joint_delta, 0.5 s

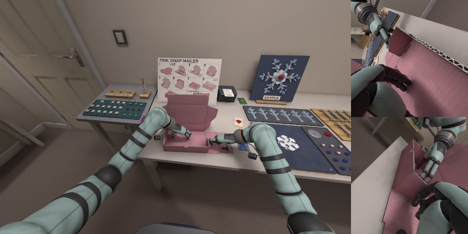R joints 32 26 -5 98 97 -102 -18, 503 -157 13, 6 14 -99, 27 95 15, 29, tips 13 11 91, 13 68 91, 5 36 62. L joints 48 14 -19 85 81 -99 -24, 544 30 15, 18 0 -98, -4 100 -1, 67, tips 13 1 105, 18 -79 105, 3 -79 105. Torso joints 193. Base. Camera 176 9 535, 70 8 -70, 10 -99 -2

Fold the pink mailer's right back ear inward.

R553500526396492527432499t500500500i500499500m500500500 L496496498485492509482503t502501500i505496500m500500500 T499 B500500500
